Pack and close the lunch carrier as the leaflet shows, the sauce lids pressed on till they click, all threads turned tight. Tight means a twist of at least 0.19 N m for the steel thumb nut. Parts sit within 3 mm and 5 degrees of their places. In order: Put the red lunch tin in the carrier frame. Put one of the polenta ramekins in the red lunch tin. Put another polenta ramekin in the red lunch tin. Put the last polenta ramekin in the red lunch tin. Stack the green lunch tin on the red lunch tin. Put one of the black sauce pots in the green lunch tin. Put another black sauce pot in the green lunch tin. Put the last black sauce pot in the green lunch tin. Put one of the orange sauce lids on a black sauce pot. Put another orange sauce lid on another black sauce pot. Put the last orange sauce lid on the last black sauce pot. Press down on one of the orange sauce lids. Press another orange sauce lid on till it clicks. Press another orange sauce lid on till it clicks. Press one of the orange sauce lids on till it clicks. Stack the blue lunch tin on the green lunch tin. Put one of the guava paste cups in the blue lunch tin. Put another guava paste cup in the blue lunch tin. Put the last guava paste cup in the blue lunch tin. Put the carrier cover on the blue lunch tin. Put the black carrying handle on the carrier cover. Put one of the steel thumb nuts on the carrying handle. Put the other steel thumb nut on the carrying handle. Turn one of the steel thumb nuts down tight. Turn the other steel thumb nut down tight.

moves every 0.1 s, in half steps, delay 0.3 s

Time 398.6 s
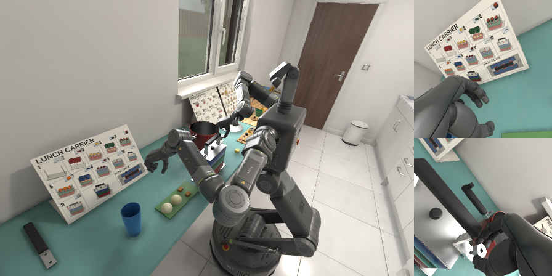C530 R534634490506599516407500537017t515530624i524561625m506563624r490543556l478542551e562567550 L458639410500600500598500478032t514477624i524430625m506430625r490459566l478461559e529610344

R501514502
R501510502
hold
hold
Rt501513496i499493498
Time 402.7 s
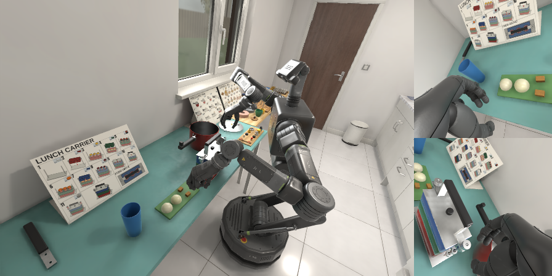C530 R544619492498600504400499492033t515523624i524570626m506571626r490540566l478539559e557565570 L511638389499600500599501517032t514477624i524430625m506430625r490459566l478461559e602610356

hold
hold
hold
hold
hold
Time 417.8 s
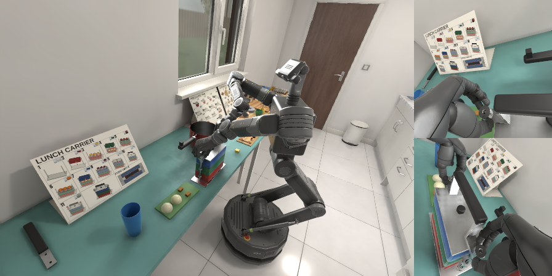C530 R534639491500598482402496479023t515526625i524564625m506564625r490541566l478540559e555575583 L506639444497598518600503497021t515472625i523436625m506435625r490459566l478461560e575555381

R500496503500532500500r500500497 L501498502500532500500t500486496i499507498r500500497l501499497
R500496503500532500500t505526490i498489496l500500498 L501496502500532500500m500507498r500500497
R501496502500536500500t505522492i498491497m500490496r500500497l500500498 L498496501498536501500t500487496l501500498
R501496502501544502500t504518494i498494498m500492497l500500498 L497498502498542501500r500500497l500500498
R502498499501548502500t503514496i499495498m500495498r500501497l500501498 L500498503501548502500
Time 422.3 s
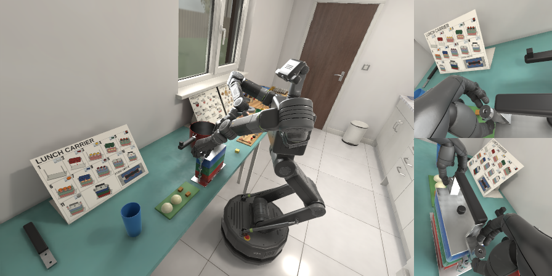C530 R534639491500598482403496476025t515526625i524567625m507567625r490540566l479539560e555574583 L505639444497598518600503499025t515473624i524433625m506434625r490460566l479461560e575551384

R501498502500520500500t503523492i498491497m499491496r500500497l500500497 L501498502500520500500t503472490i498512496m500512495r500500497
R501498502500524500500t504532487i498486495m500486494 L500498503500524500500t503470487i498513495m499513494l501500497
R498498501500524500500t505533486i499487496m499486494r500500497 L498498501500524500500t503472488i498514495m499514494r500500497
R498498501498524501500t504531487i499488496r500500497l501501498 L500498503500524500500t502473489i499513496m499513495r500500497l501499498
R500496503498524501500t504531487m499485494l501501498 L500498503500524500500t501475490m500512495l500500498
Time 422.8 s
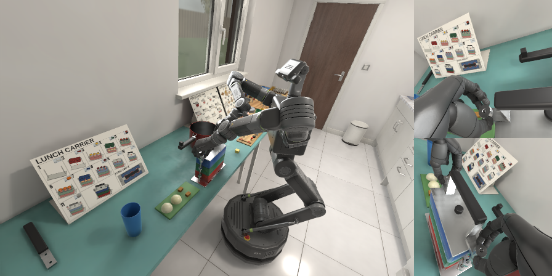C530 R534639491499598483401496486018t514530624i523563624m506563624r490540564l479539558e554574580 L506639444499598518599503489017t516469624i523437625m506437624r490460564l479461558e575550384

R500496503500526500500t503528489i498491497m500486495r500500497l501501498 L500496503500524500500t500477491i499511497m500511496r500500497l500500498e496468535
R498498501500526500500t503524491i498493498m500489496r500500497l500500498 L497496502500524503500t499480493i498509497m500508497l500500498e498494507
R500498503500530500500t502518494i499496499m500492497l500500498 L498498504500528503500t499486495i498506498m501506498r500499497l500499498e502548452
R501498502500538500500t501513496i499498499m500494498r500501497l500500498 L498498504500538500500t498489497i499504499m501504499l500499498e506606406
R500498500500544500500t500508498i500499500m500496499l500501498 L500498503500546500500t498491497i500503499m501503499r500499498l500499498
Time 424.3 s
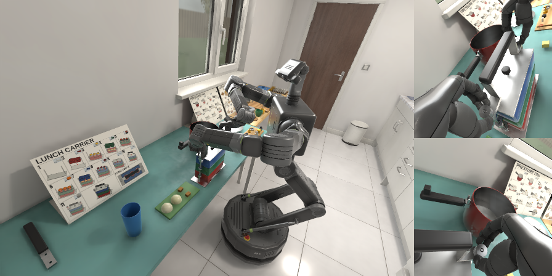C530 R534639490483598496457496590017t514531624i523563625m506564625r490542556l478542551e548574544 L505639444516598507520504402017t516470624i524438625m507438625r490457556l478458551e563577378

Rt501515495i499494498m500491496 Lt499491498i499502500
R502498503t500508498i500497499m500495498 L502498503498498501500t499495499i500501500m500501500
R501498504t500501500i500499500m500499500 Lt500499500i500501500
R499498506498482501500t500499500i500501500m500501500 L503498500498480501500t500501500i500499500m500499500
R499498506498442501500t500499500i500502500m500502500 L503500498498440501500i500498500m500498500
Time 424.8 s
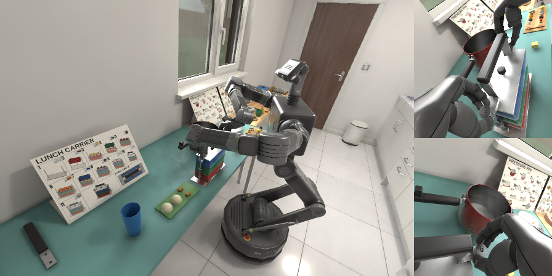C530 R534639490483598497459496591017t515531624i523563625m506564624r490543556l478542551e548574544 L505639444516598507517504402018t516471624i524437625m507437625r490457556l478458551e562577378

R499498506500416500500t500499500i500503500m500503500 L503500498498414501500t500501500i500497500m500497500
R502498506500416500500t500499499i500504500m500504500e511474566 L506496501500416500500t500502500i500498500m500497500
R501498504500424500500m500502500 L506496501500426500500t500503500i500497500m500497500
R501498504500432500500t499499499 L504498502500436500500t500503500m500497500r500501504l500501501e526428515
R500498503500450500500 L504498502500452500500i500498500l501502505
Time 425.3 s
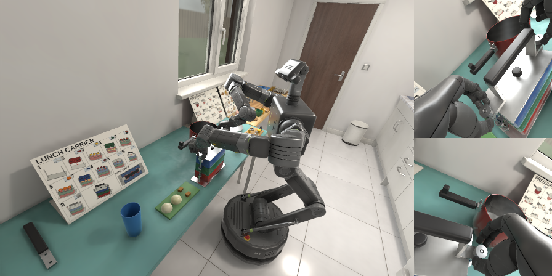C530 R534639491487598488421497561024t516527624i523566625m506567625r490543556l478542551e550571555 L505639444511598513563503423023t516473625i524434625m507434625r490457556l478458551e572573372

R500496503500468500500 L501496502500468500500r500502507l500501504
R501498502500476500500 L503498500500474500500i500499500m500499500r500500504l500501503
R502498499498476501500t500501500 L502498499500474500500r500499503l500500502
R501498502498476501500 L503498500500474500500i500499500r500500502
R501498504500476500500 L504498502500476500500r500500502l501500502e495434568
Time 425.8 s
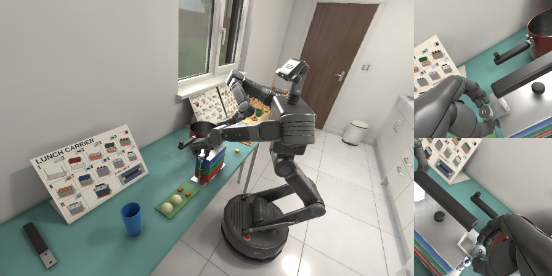C530 R534639491493599484403497525027t515526623i523567625m506568625r490543556l478542551e551570567 L505639444505598517588504452029t516475624i524432625m507431625r490459561l478460555e576559377

R501498504500476500500 L504496502500476500500e500464540
R501498502500476500500 L504498502502476499500r500501501l500500502e502500499
R502498499500472500500 L501498502500472500500r500501501l500500502
R500498500500460500500 L501500502500460500500
R500498503498458501500 L501496502500458500500r500501501
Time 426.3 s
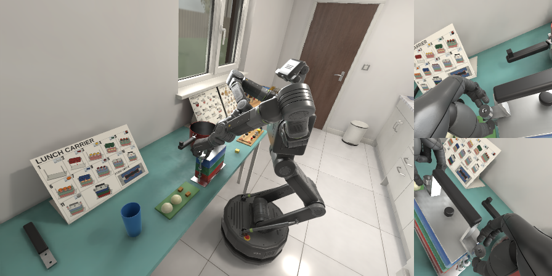C530 R534639491496598483400496503027t515526624i523567625m506568625r490543556l478542551e553571574 L505639444501598518596504472030t515476624i524431625m507431625r490458564l479460558e575543392

R501498504498474501500 L502496503500474500500
Rt500501500
L501498502
Rt500502500 Ll501501500
hold
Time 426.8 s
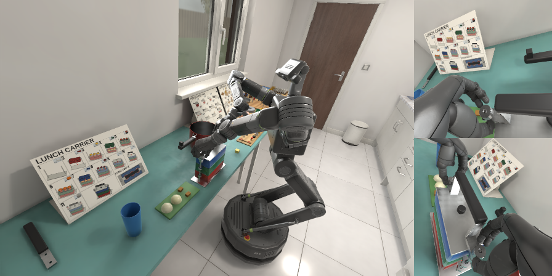C530 R534639491500598482403496475027t515526624i523567625m506568625r490543556l478542551e556573583 L505639444497598518600504499030t516476624i524431625m507431625r490460566l478460559e575550385

Rt500498501i501501501m500500501r500497507l501497506 Lt499498500i500501500m500502500
Ri501498501m500497501r500497510l501497509 Lt499495500i500505500m500505500
R503498500500502500500i500497501m500496501 L501498504
Rt500503500i500499500m500499500 Lt500496500i500505500m500504500
R503498500500502500500t501517496i499493498m500494497r500501500l500500499 Lt501492498i499503499m500503499r500500499
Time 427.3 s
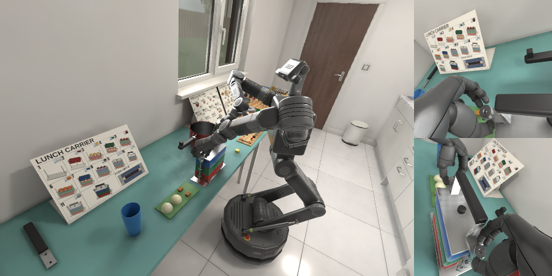C530 R534639491500598482403496476028t515525624i524568625m506568625r490541559l478540554e556573583 L505639444497598518600503499028t515475624i524431625m507432625r490460566l479461559e575550385

R503498500500510500500t500505500i500498500m500498500r500500501l501500500 L501498502500510500500t502481494i499507498m499508497r500500497l500499498
R501498502500520500500t501510498i499494499m500495499r500500499l500500499 L501498502500520500500t503475491i498510496m499511495l501500497
R501496502500526500500t502522492i499490497m500489496r500500497l500501498 L501496502500526500500t502478492i499509497m499510496r500500497
R501498502500526500500t504531487i498486494m500486493r500500497l501500497 L498496501500526500500i499510497m500510496r500500497l501500497
R501498502498526501500t503524491i499490496m500489495r500500497l501501497 L500496503500526500500t501481493r500500497
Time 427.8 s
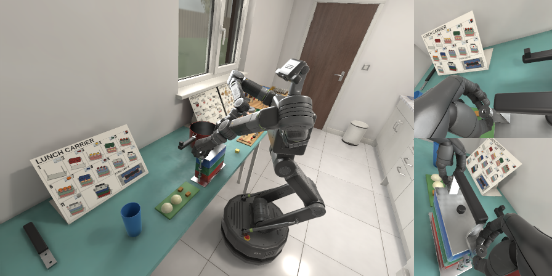C530 R534639491499598483401496484020t515528624i523562625m506564625r490540566l479539559e555572580 L505639444498598518600503492017t515469624i523437625m506437625r490460564l479461558e575549385

R501496502498526501500t503521493i498491497m499489496r500500497l501501498 L502498503500526500500t501481494i499509498m500509497r500500497l500500498e497466537
R501496502500528500500t503517495i499493498m499491497l500500498 L500498503500526503500t500484495i498507498m500508497r500500497l500500498e496478528
R500496500500528500500t503514496i499494499m499492498r500500497l500500498 L498498504500526503500t500486496i498506498m500506498l500500498e504542458
R500498500500534500500t502510497i499496499m500494498l500500498 L498498504500534500500t500489497i499504499m500505499r500499498l500499498e508608400
R502498499500542500500t502507498i499497499m500496498r500501497l500501498 L498498501502544499500t500490497i500502499m500503499r500499498
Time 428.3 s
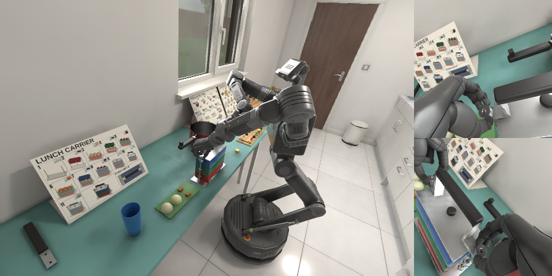C530 R534639491495598483400497508016t514530624i523561625m506562625r490540561l479540555e552571573 L505639444502598518595504469017t515469624i524438625m506437625r490461560l479461554e575543392

R503498500500546500500t502505499i499499500m500497499l500501498 L500498500500548500500t501492498i500501500l500499499
R503498500500548500500t502504500 L500498503498550501500t500493499m500502499r500499499l500499499
R503498500500554500500i500499500r500501500l500500501 L501498504500554500500t499493498r500498499
R503498500500568500500r500501501 L500498503500568500500t499491498l500499499
R502500499500578500500t502503499i500499500m500497499r500500502e487526432 L500498503500578500500t499493498i500501499
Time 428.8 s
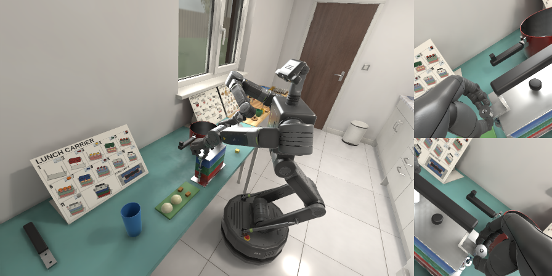C530 R534639490489598486410496544018t514529624i523562625m506563625r490541558l478541552e550571561 L505639444508599515577504436019t515471624i524437625m506437625r490460557l478459552e575568373

R502500499500574500500t502502499m500498499r500500502l501499502 L501498504500576500500r499499500
R503500500500564500500i500500499r500499503l501499502 L501498504502566499500l501500501
R504498499500540500500t501501500l501499503 L501496504502542499500t499491498i500503500m500503499
R506498501500516500500t500502500r500500503 L502496503500518500500t499486496i499505499m500505498
Rt500506499i500498500m500494498r500500501l500500501 Lt499483495i499506499m500506498
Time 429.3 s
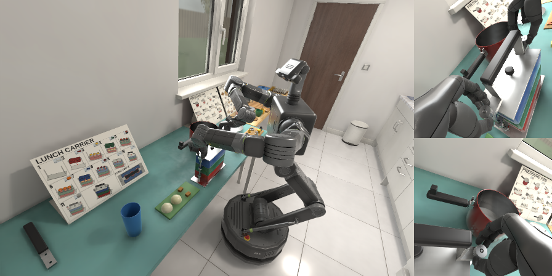C530 R534639490483598494448496586019t515529624i523562626m506564626r490541560l479540554e548574548 L505639444515599508530504405019t515471624i524437625m506437625r490458556l478458551e566576375

Rt500511497i499495499m500493497r500500499l500501499 Lt499485495m500505498l500500499
Rt500512496i499494498m500492497l500500498 Lt499487497i499505499
R502500503t500505499i499498499m500497499r500500499l500500499 Lt500495498i500502499m500502499
R501498504t500498500i500501500m500501500r500500501l500499501 L504498502498498501500t500501500i500499500m500499500l500500501
R501498504499470498500t500497500i500502500 L503498500498468501500t500501500
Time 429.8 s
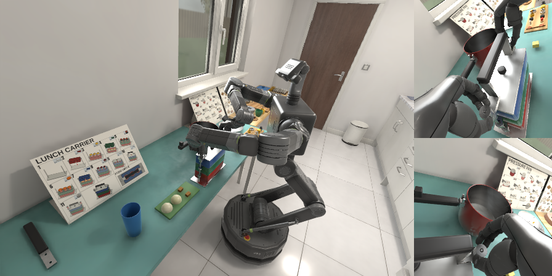C530 R534639490482598496460496591017t516531624i524561625m506564626r490541561l479540555e548576544 L505639444516598507517504402018t515470624i524437625m507437625r490457557l478459551e562577378

R502498506500430500500t500497500i500503500m500502500 L503498498499430498500t500501500i500498500m500498500
R502498506500412500500t500497500i500504500m500503500e510468567 L506498498500414500500t500502500i500497500m500497500
R502498506500420500500t499497500i500504500m500504500 L506496501500422500500t500504500i500496500m500496500
R501498504500428500500 L504496502500428500500
R500498503500438500500 L503498500500438500500m500498500r500500501
R500498503500452500500i500502500m500501500r500500502l501500501 L504498502500452500500r500500503l501501503e513424531
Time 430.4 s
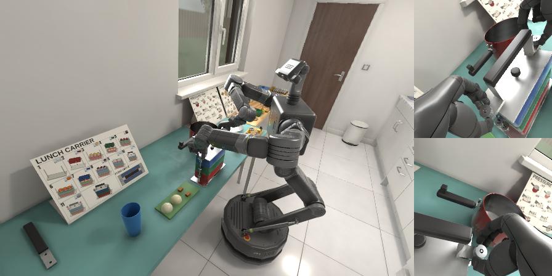C530 R534639491486598490427496568024t516527624i524564625m506566626r490541562l478539556e549572553 L505639444513598512555503416022t515472624i524435625m507435625r490457557l478459552e571575373

R501498502498464501500l501500502 L504498502500462500500m500499500r500502506l500501503e502412550
R501498502498468501500i500502501 L503498500500466500500i500499500l501502505
R500498503500468500500r500500502l500500502 L503496500500466500500r500500503e497414570
R500498503500468500500 L504496502499468498500r500500502l501501504
R501498502500466500500 L504498502500468500500r500500502l500500502
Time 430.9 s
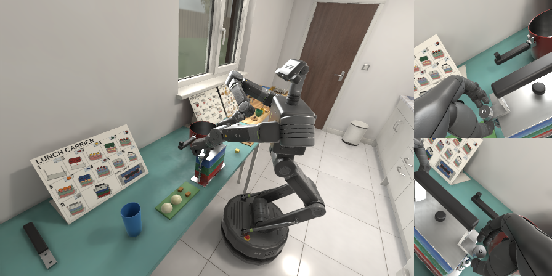C530 R534639491492598484403496523029t516525624i524568625m506570626r490541564l479539557e551571568 L505639444505598517588504454029t514476624i524432625m507432625r490458560l478459554e576558378

R501498502500460500500 L503500500500460500500l500500502
R500498500500454500500 L502498499500452500500r500500502
R501498502500466500500 L501496502501464502500r500501501
R501498504498484501500 L501496504501484502500r500501501
R502498503 L501496504500496500500
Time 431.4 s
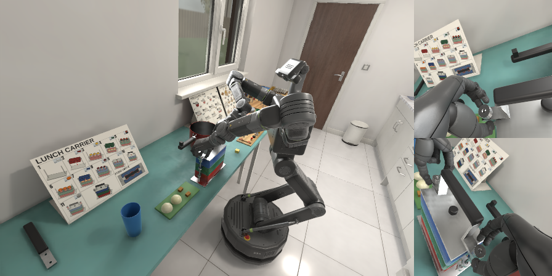C530 R534639491498599483400496491030t516525624i524569626m506570626r490541566l479539559e554573578 L505639444500598518598503483030t514476624i524431625m507431625r490459564l478461559e575549385

hold
hold
L503498500
L503498500
L503498500
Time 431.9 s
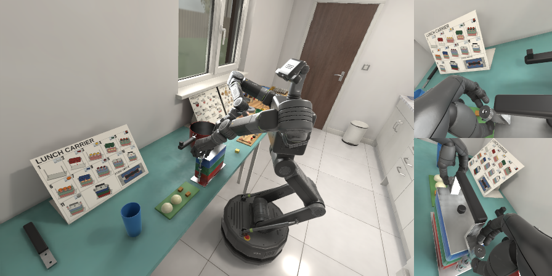C530 R534639491500598482403496476030t516525624i524569626m506570626r490541566l479539559e555574583 L505639444496598518600504500030t514476624i524431625m507431625r490460566l478461560e574552383

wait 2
R503498500500502500500t499504501i500495500m500495500 Lt501495500i500504500m500504500
Ri500494500m500494500 Li500505500
R503498500500502500500t500505500 L500498503t500495500i500505500m500504500
R503498500500504500500t500505499i500498499m500498499 L500498503498504501500t500496499
R503498500500514500500t500504499m500499499 L502498503500514500500t501483495i499508498m499507498r500500498l501500498
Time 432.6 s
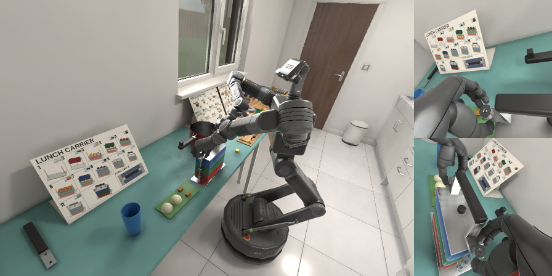C530 R534639491500598482403496476026t515526625i524567626m506568626r490541566l479539559e555574583 L505639444497598518600504499026t515474624i524432625m507433625r490460566l478461560e574552383

R501498502500524500500m500499500 L501498502500524500500t503471488i498513495m499513494r500500497
R501498502500530500500t501503499m500499500 L501498502500530500500t504469487i497515494m499514493l501499497
R501498502500530500500t502511497i499496499m500496498r500500499l500500499 L501498502500532500500t503473489i498514495m500513494r500500497
R501498502500530500500t503518495i499493498m500493497r500500497l501500497e491488464 L501496502500530500500t502475491i498513496m500512496r500500497l501500498e501470529
R501498502500532500500t503520494i499492498m500492497 L498496501500530500500t501477491m500511496l500500498e499484518
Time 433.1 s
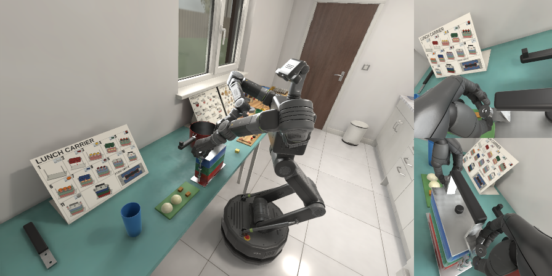C530 R534639491498598483401496489021t514528625i524564625m506564625r490541566l479539559e554573578 L505639444499598518599504487016t515468623i524437625m506437624r490460564l479461558e575550384

R501496502500534500500r500500497 L498496504498532501500t500480493i498511497m499509497r500500497l500500498
R500496500500538500500r500500497l501500497 L498498504498538501500t500484495i498508498m500507498l500500498
R500498500500544500500t502516495i499494498 L500498503500544500500t499488497i499505499m500504499r500499497l500499498
R500498500500546500500t502513496i499495499m499495498r500500497 L501498502502548499500t499491498i499503499m500502499r500499497l500499498
R501498502498548501500t503511497i499497499m499496498r499500497l500500498 L500498503500548500500t499494498i500502499m500501499l500499498
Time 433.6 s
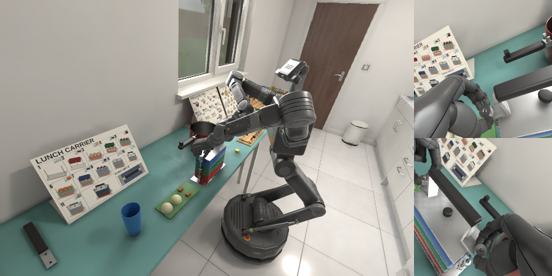C530 R534639491494598483401497514017t514530624i524562625m507563625r490541563l479539557e552571571 L505639444503598517593504463016t516469624i524437625m506438624r490460561l479460555e575549386

R501498502498556501500t503508498i499498500m500497499 L501498504500556500500t498497499i500501499m500500499r500498499
R501498502500570500500i500499500m500497499r499501498l500501498e489516431 L501498504500570500500t498498499r500499501l501500501
R502498499502578499500t503508498r500501498l500501499 L500498503501580502500t499493498i499503499m500502499r500499502
R502498499500572500500i500498499 L501498504501574502500t500487496i499506498m500506498
R502498499500560500500t503507499r500501499l500501499 L501496504501560502500t501479493i498510497m500510497r500499500
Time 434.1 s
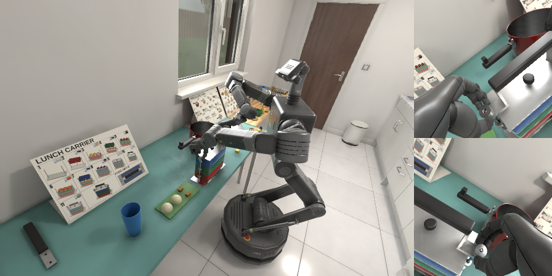C530 R534639491487598488420497560018t513530624i523562625m506563625r490540558l479539553e549573554 L505639444512598513563503423019t515470624i524437625m506436624r490458557l478459552e571574373

R501498502500536500500t503506499r500502500l500501500 L501496504500536500500t501476491i498512496m500511496r500499498l500499499
Rt503508498i499497499 Ll500499498
Rr500501500l500501500 L502496503500502500500t501478492i499510497m500509496
Rt503507498 Lt501480494i499509498m500508497r499500499
Rt502506499i500498500m500497499 Lt501484495i499507498m500506497
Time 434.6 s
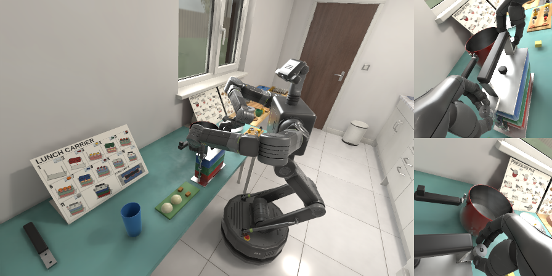C530 R534639490483598496458496591018t514530624i524563625m506564625r490542557l478541552e548576544 L505639444516598507518504402016t515469624i523437625m506438624r490457558l479459553e562577378

Rt501502500i500499500m500499500 Lt500494498i499502499m500503499r500499500
R500498503500496500500t500499500i500501500m500501500l500499500 L503498500498494501500t500500499i500499500m500499500r501500500
R500498503500464500500t500499500 L504498499498462501500t500501500i500499500m500499500
R499498506500424500500t500499500i500502500m500502500 L503498498500424500500t500501500i500498500m500498500
R502496506500412500500t500498500i500503500m500503500 L506498498500412500500t500502500i500498500m500498500
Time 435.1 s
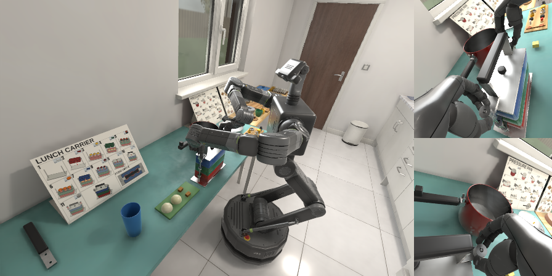C530 R534639490483598496459496591019t514529624i524563625m506564625r490543557l478542552e548576544 L505639444516598507518504402017t514470624i523437625m506437624r490457557l478458551e562577378

R504498505500422500500t500497500i500504500m500504500e509480570 L506496501501422502500t501503500i499497500m500498500
R501498504500430500500 L504496502500430500500m500498500e534440505
R500498503500444500500r500499502l501500501 L501498502500444500500i500499500
R501498502498460501500t501499500i500501500r500498503 L501498502500462500500t500501500m500498500r499500503l500502504
R501498502498472501500i500501501r500497504l501499505 L503498500500472500500t500501500i501499500r499501504l500501503e503436535
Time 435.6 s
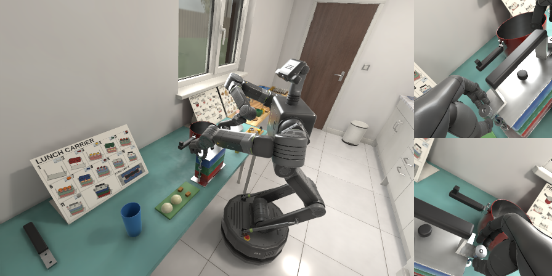C530 R534639491488598487413496550027t514525625i523566625m506568625r490543557l478541552e550571561 L505639444509598515572504431025t514473624i523433625m506434625r491457557l478458551e575569373

R501498502500476500500t501500500r500499506l500499504 L503498500500474500500l501502506
R501498502500478500500i500501500 L503496500500476500500r500503504l500501504
R502500503500478500500l500500502 L503498500500476500500t500501500i500499500r500502504l500501504e494426569
R502498503500478500500r500500502 L504498499499476498500m500499500r500501505l500500502e495434568
R501498504500476500500r500500502l500500502 L504498502499478498500r500500502e498466538
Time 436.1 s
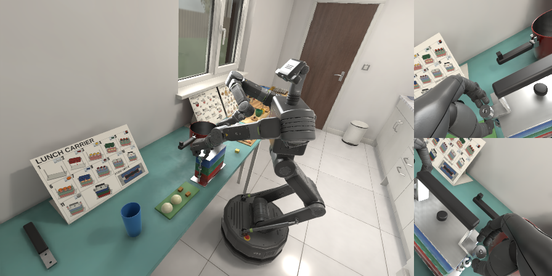C530 R533639491493598484402496521029t514524625i523568626m506569625r490540561l479540555e551571569 L505639444504598517589504456028t515474624i524432625m507431625r490458560l478460555e576554380

R501498502500476500500 L504498505500476500500r500500502l501500501e502510489
R502498499500472500500l500500502 L502498503501470502500r500500501
R500498500500460500500 L502498499500458500500
R500498503498460501500 L502496499500460500500
R501498504497476500500 L501494504500476500500
